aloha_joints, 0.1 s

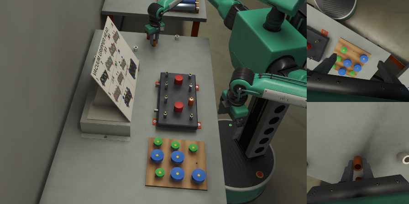R joints 107 88 -116 117 -94 82 -78, 436 -489 17, 0 0 -100, 96 29 0, 23. L joints -8 120 24 120 123 -87 37, 425 380 264, 0 0 -100, 0 100 0, 110. Torso joints 580. Base. Camera 945 1016 1151, -23 -65 -72, -96 28 5
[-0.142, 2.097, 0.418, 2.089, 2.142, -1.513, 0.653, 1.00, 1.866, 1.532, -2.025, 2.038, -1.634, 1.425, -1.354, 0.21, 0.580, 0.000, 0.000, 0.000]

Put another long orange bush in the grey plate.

[-0.142, 2.096, 0.418, 2.090, 2.142, -1.513, 0.653, 1.00, 1.887, 1.528, -1.989, 2.066, -1.609, 1.475, -1.325, 0.13, 0.581, 0.000, 0.000, 0.000]
